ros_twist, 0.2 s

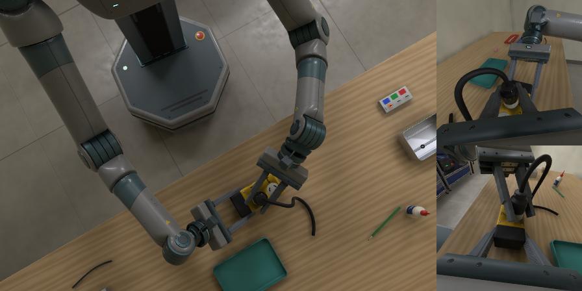R 708 29 824, -8 78 -63, 99 10 0, 70. L 724 58 880, 46 -70 -55, -83 -55 0, 39. Camera 635 -16 1841, -11 5 -99, 41 91 0

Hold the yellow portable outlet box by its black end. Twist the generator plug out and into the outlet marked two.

right_twist: {linear: {x: 0.000, y: 0.001, z: 0.000}, angular: {x: 0.00, y: 0.00, z: 0.00}}
right_gripper: {position: 0.060}
left_twist: {linear: {x: -0.003, y: -0.006, z: 0.005}, angular: {x: -0.01, y: -0.03, z: -0.29}}
left_gripper: {position: 0.029}
